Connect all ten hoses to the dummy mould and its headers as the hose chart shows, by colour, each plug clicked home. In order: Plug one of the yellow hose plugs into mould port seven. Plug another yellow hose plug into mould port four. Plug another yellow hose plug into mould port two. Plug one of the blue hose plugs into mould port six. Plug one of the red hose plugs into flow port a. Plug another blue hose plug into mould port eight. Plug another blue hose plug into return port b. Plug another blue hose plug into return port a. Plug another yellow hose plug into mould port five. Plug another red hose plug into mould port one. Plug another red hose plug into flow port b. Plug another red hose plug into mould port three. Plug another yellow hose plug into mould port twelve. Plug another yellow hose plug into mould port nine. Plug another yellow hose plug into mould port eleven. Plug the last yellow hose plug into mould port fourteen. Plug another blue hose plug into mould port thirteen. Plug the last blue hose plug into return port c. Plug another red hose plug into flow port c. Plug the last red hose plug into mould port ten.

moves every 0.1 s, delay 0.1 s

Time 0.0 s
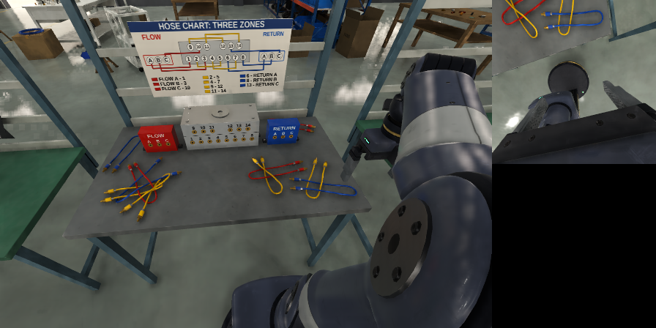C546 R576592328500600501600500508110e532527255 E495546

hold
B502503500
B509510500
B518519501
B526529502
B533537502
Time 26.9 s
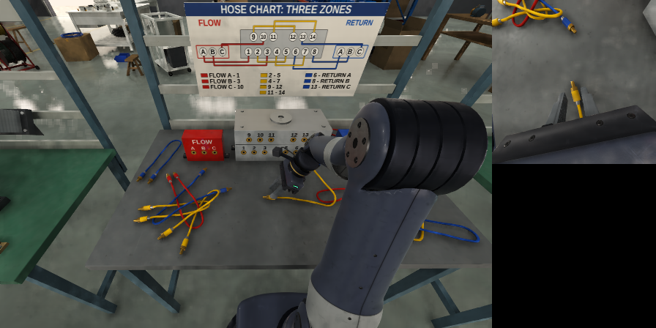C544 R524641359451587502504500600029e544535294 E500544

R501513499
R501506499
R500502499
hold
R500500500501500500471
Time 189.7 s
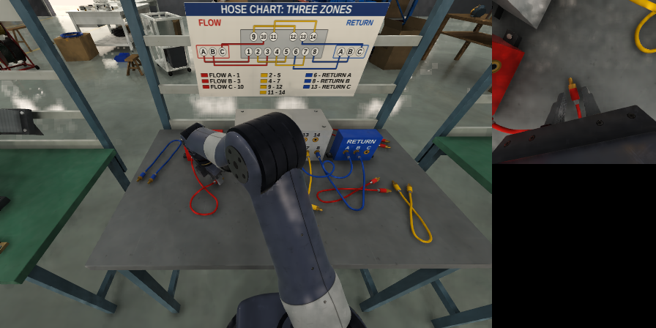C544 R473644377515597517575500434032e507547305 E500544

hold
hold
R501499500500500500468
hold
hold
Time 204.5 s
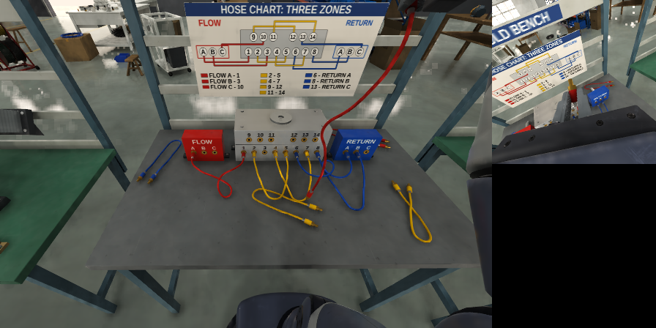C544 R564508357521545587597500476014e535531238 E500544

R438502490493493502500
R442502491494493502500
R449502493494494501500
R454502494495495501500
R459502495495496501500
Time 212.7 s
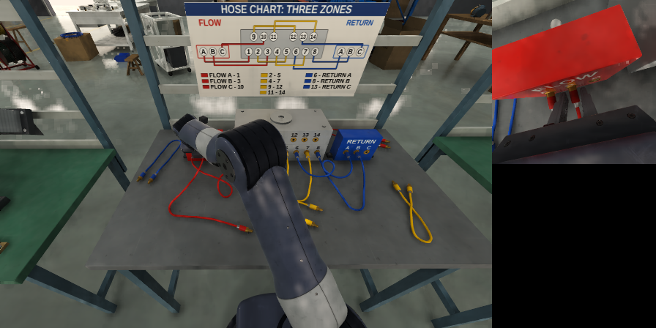C544 R457635405500587549600500501025e503553311 E500544

R502487493500501500500
R504477485500504500507
R512474474500513500500
R520477464500522500500
R526486459500529500500
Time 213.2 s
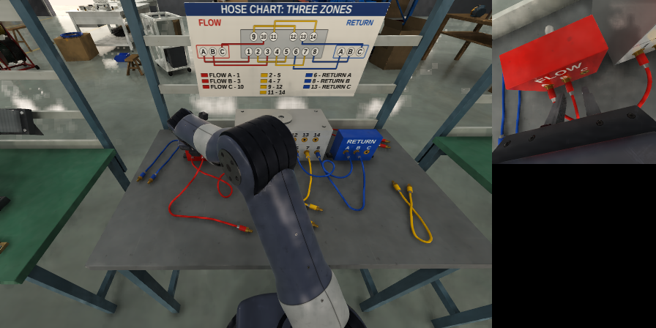C544 R462625395508587548598500482032e506546303 E500544

R528495457500532500500
R529500456500534499500
R529500456500534499500
R529500455500534499500
R528499455500534499500
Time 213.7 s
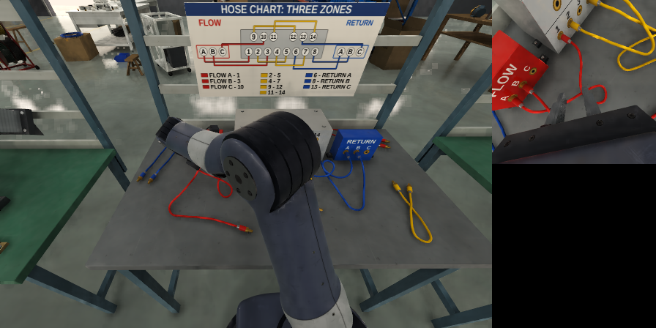C544 R476624372534587535571500429032e509540293 E500544

R528500454500534499500
R527500453500534500500
R527501454500534500500
R526504454499534499500
R525508455499532499500
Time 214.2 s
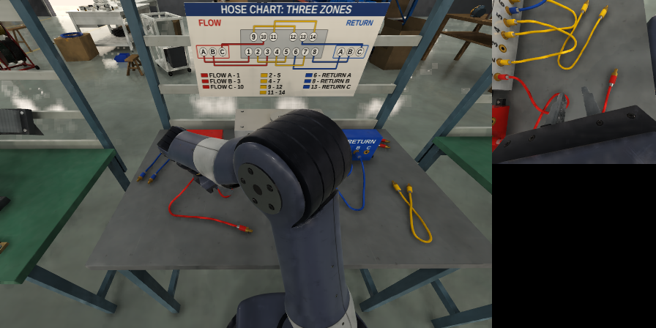C544 R490625347549587508516500401032e514536287 E500544

R523510458500530500500
R519511464500527500500
R516511470499522500500
R512509477499517500500
R509506484500512500500
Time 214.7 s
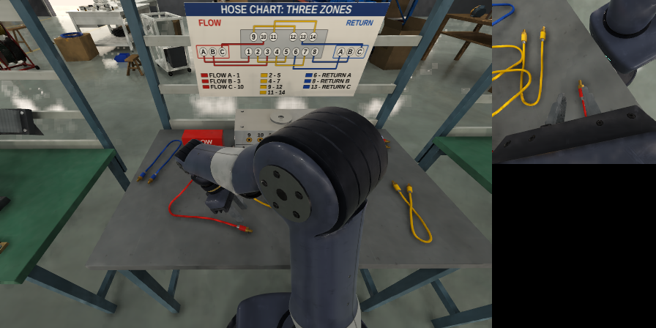C544 R499630330547587486471500404032e519533284 E500544

R505504491500506500500
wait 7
R501500500
hold
hold
R501501500500500500497
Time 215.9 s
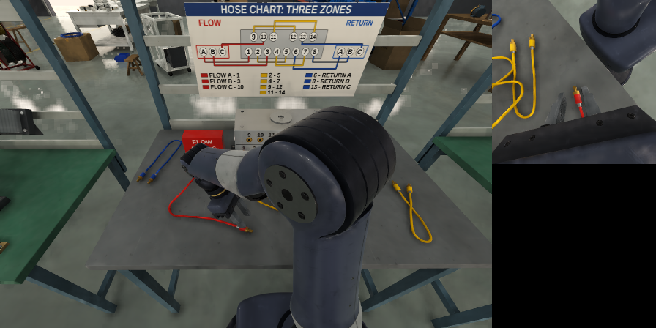C544 R500632327546587483466500406032e519533283 E500544

R499509501
R497518502
R497525502500500501500
R498526501
R500521500
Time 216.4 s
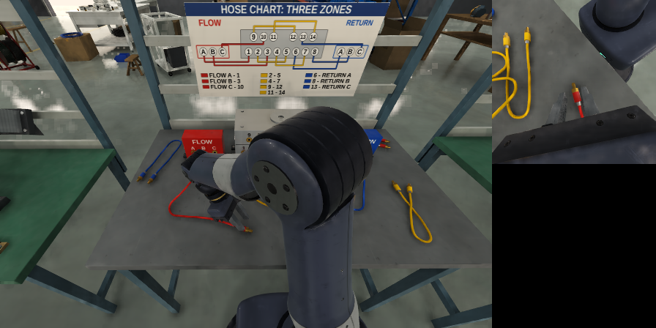C544 R499640328546587483466500406029e515536288 E500544

R500513500
R501506500
hold
hold
R501499499500500500471
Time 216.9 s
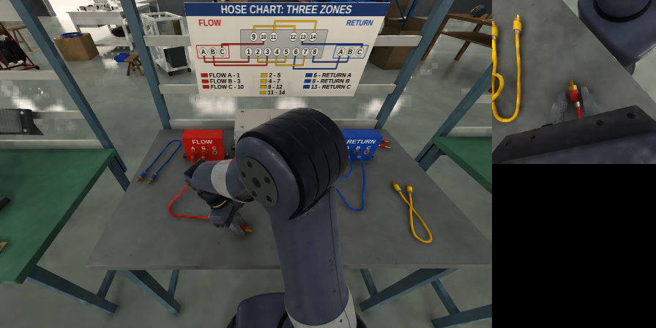C544 R499645328546587483466500406029e513537290 E500544

hold
hold
R500500500
hold
hold
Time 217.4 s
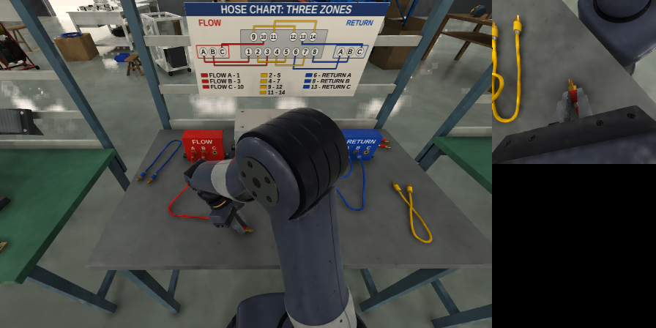C544 R499645328546587483466500406015e513537290 E500544

hold
R501486500
R503471503500497501500
R507458513500488501500
R512453524500479500500
R516460534500471499500
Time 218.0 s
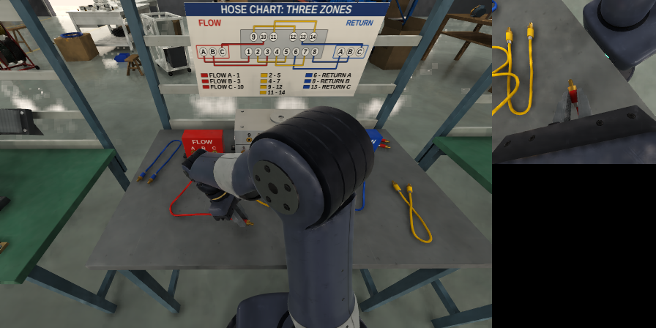C544 R501632332547588489478499403014e520533283 E500544

R517474539500466499500
R517486541500464499500
R517493541501464500500
R516498541501463500500
R515500540500464500500
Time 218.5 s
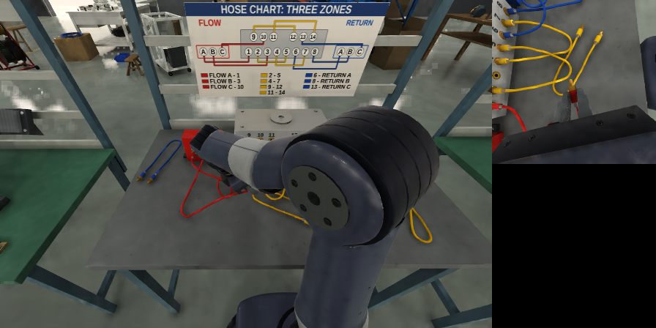C544 R509621354545587519540500408014e526531280 E500544

R514501540500464500500
R514500540501463500500
R513501540501463500500
R513503539500463501500
R512507538500464501500
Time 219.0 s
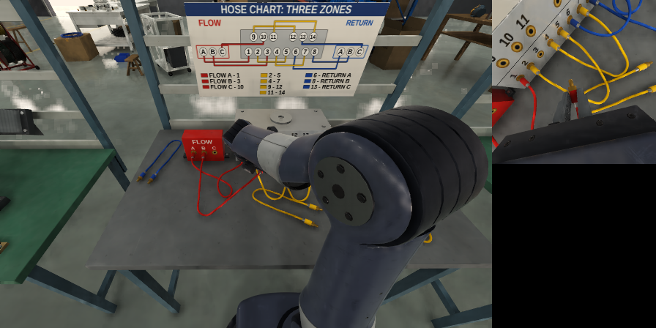C544 R517621375523587544589500453014e532530281 E500544

R511510538500466501500
R508518535501475501500
R506524532501483500500
R503523524500492500500
R501519516500497500500
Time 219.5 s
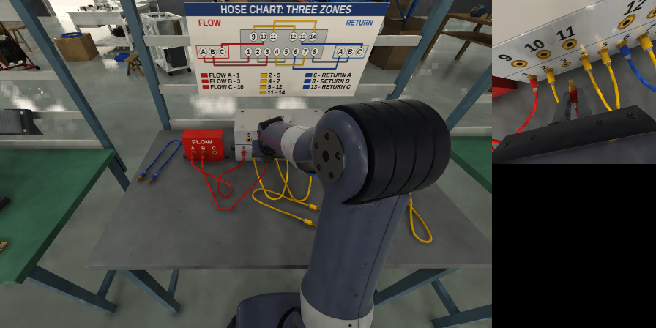C544 R521630394501587550600500499014e533535295 E500544

R500511508
hold
hold
hold
hold
R500499505
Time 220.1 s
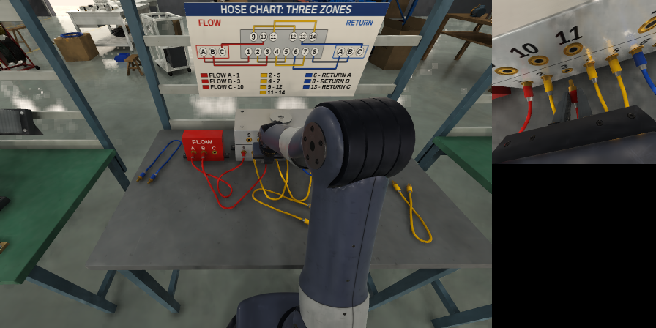C544 R521634397500587550600500500014e533536298 E500544

R500499510500499501500
R501499511
R501499509
R500499508
R500499507
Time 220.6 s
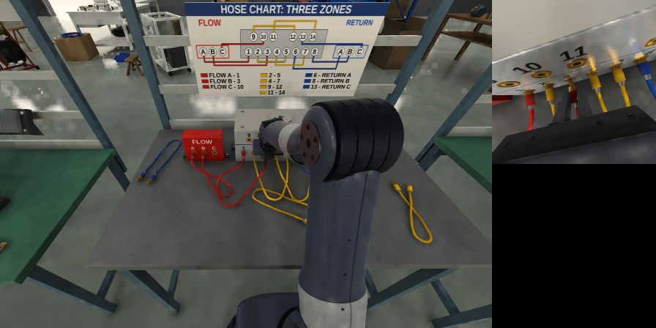C544 R521634403499587550600500501014e533538302 E500544

R501499504
R501499503
hold
hold
R501499506
R501499510
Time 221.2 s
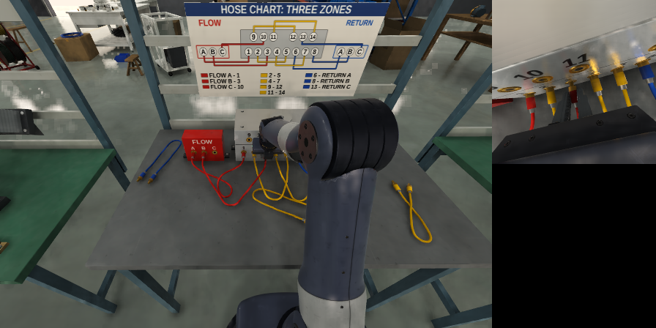C544 R521634404499587549600501501014e533539303 E500544

R501499511
R501499512
R501499512
R501499508
R501499503
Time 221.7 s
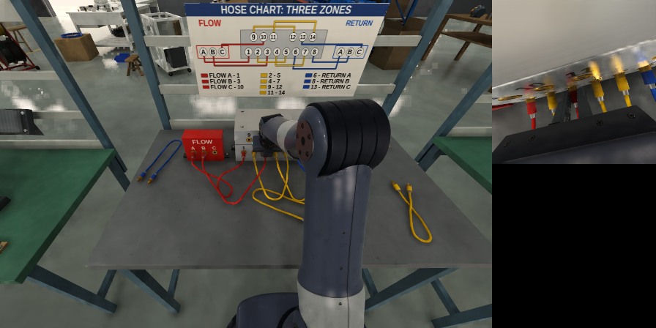C544 R521634406499588548600501501015e532540305 E500544

R501499499
R501499497
R501499496
hold
hold
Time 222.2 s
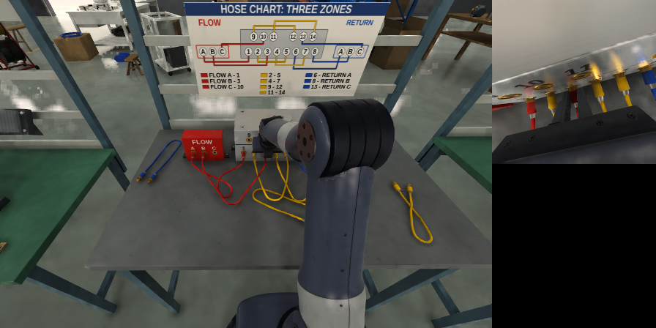C544 R521634405499586550600501501014e533539303 E500544

R501499499500500500500
hold
hold
hold
R501499499
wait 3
R501499499500500500511
hold
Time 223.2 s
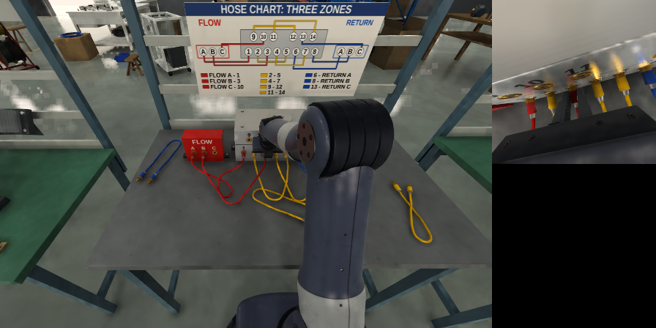C544 R521634406499586550600501501014e533539304 E500544

hold
hold
R500496498
R501485493500502500500
R503475485500505500506
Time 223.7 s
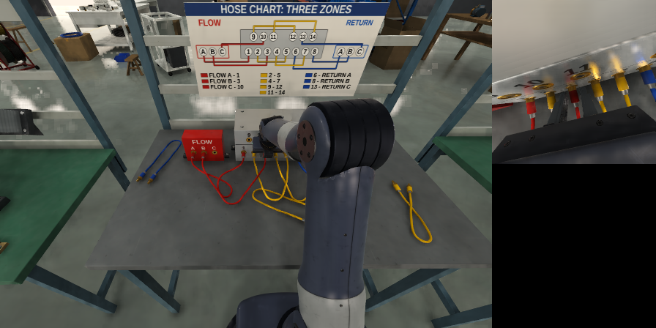C544 R521633405499586550600501500025e533538302 E500544

R510475474500515500500
R517480465500526499500
R521489461500532499500
R522496460500535500500
R522500460500536500500
